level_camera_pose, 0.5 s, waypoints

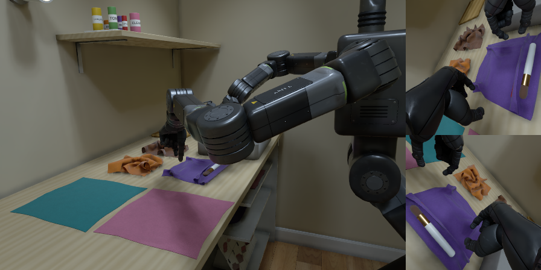R 27 299 1089, 0 100 0, -99 0 14, 11, tips 15 28 124, 16 65 125, 6 44 75, -10 40 66, -21 39 60. L -89 298 946, 0 100 0, 35 0 -94, 25, tips 15 -19 124, 15 -75 125, 6 -43 74, -10 -40 66, -22 -39 59. Base. Camera 1191, 0 24 97, 100 2 0
R507575522500600500401500514011t500500500i500500500m500500500r500500500l500500500 L478574487500600500535500406025t500500500i500500500m500500500r500500500l500500500 B500500500

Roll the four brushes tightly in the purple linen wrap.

R510580512500600499407501538012i500501500 L478574486500600500535500406025i500501500r500500499
